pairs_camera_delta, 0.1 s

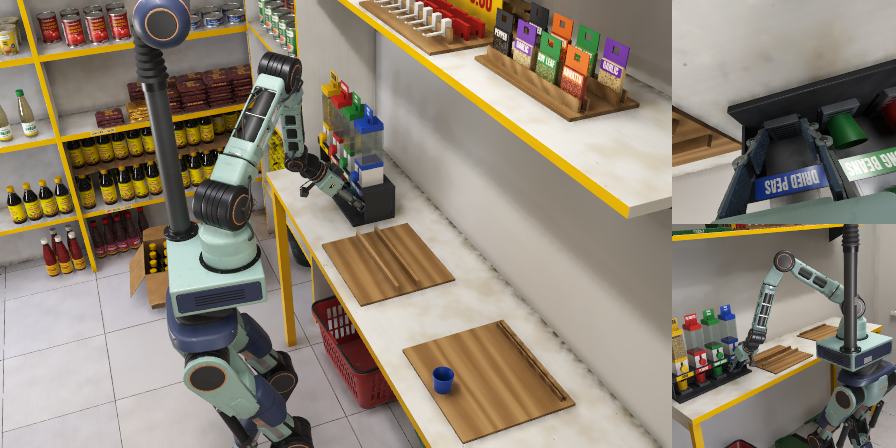R 74 -67 2221, 68 45 59, -34 -51 79, 55. Base. Camera 1226, -3 -83 -56

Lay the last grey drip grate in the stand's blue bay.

position x=+1 y=+1 z=+0 grip=+12 | base forward=+0 left=+0 turn_left=+0.0
